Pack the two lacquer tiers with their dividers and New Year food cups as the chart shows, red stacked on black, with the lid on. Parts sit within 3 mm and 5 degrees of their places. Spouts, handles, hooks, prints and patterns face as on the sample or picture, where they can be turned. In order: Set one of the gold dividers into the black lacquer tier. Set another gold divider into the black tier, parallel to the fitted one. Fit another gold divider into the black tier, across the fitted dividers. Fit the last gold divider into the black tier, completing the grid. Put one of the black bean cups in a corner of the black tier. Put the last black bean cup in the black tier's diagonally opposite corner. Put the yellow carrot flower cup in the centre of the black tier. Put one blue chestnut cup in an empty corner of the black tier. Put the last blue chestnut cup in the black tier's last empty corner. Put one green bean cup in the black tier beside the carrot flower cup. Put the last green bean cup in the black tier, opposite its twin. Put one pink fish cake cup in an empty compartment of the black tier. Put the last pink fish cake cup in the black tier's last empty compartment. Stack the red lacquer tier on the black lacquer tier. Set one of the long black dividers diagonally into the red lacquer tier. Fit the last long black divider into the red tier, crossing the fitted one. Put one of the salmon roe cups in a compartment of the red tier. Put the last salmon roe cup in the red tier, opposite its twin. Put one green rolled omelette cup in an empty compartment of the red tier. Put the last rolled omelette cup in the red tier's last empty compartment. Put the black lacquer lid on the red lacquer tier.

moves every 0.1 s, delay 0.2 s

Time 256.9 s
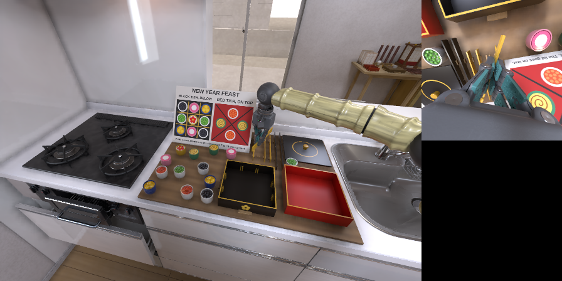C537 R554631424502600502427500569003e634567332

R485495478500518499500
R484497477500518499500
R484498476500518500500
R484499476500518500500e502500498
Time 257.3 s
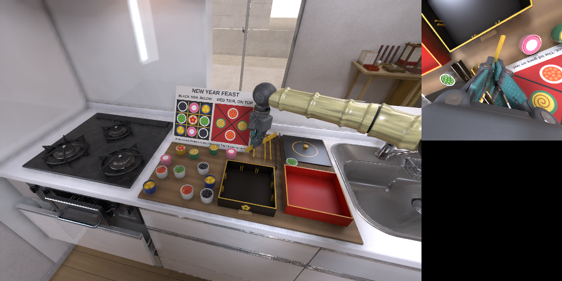C537 R548629414503600502448500586003e635564331

R484500476500518499500e501502499
R484501476499518499500e498499501
R484501476499518500500
R484503476500518500500
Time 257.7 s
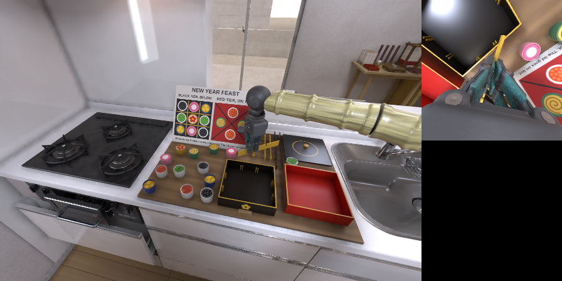C537 R541628403505600501473500596003e635563330

R485504477500518499500
R486505479499518499500
R487507481499517499500
R489510485500515500500
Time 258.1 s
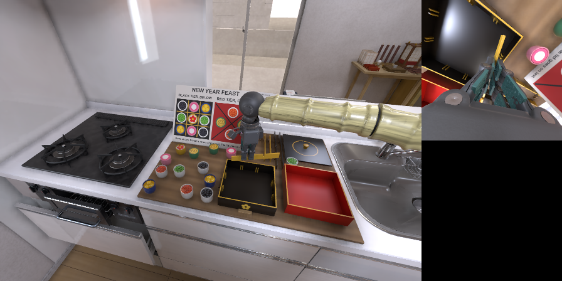C537 R535629393506600500501500600003e634561331

R492511489500513500500e499507502
R496511494500509500500
R499510498500504500500
hold
